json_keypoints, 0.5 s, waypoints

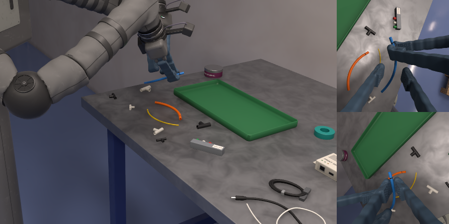R 571 78 1002, 21 52 -83, 30 -84 -45, 5. L 526 102 1009, 23 -46 -86, -39 -85 35, 36. Camera 869 -1079 1446, -23 88 -42, 96 27 3
{"right": {"points": [546.4, 16.1, 1102.0, 567.5, 88.3, 1007.8, 574.9, 67.6, 996.8]}, "left": {"points": [498.5, 157.2, 1112.2, 514.8, 78.3, 1019.0, 536.9, 125.8, 999.4]}}

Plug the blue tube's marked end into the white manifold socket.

{"right": {"points": [495.2, -29.6, 1102.0, 522.0, 39.0, 1006.8, 524.4, 21.7, 997.1]}, "left": {"points": [498.6, 153.3, 1129.6, 506.6, 87.4, 1025.8, 549.4, 123.2, 1021.4]}}
